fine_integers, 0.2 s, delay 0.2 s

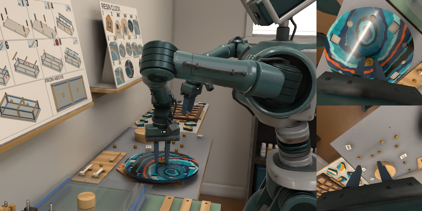R 356 -272 143, 19 -6 -98, 29 96 0, 45. L 383 77 50, 0 0 -100, 93 37 -1, 23. Base. Camera 149 1116 482, 23 -95 -22, -97 -24 2
35629,-27192,14273,4336,29124,-401,4538,38346,7731,4970,-17656,-25978,97,2274,0,0,0

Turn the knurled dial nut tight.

35628,-27195,14269,4339,29123,-399,4538,38349,7752,4997,-14235,-28008,96,3817,-6,-5,0
